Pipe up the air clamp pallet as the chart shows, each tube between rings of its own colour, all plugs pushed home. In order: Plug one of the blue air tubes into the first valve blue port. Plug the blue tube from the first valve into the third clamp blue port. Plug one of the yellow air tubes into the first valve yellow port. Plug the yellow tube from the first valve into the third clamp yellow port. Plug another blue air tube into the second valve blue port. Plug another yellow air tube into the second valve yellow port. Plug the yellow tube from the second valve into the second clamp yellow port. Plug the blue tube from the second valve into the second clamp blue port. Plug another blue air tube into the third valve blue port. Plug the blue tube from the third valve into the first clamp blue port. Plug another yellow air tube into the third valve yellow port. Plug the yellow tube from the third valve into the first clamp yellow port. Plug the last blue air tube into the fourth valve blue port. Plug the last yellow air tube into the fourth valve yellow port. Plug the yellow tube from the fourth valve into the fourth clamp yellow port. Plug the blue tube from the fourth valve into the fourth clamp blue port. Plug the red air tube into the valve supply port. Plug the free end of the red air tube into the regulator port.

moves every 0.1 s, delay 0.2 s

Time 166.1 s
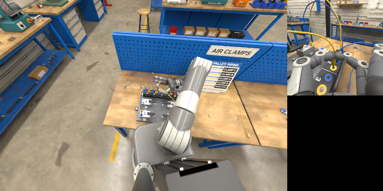C559 R529689386404507474474499597000t500486659i530615665m500506662r470614666e573600356

R495506499
R495506499
R497505499
R499504500
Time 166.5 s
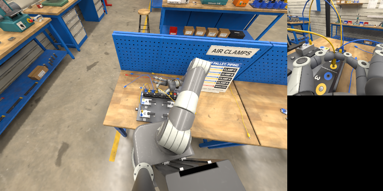C559 R527691385404507474474499597000t500486659i530616664m500507662r470614666e572602357

R500503500
R501504500
hold
Ri500504497r500506495
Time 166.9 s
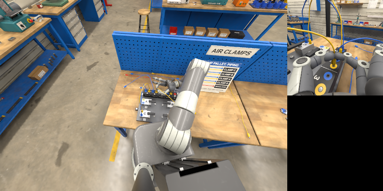C559 R527693386404507474474499597000t500486659i530616664m500506662r470614666e572603357

hold
hold
R500503500501500498500r500506495
R501503500503500497500i500501499
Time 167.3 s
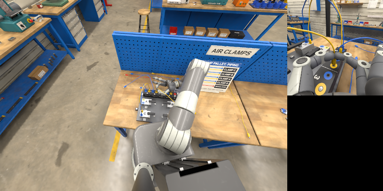C559 R527693386404507474474499597000t500486659i530620661m500506662r470615665e572603357

R500502500503500496500
R501503500503500496500
R501503500503500496500i500499501
R501503501503500496500i500498501m500491495
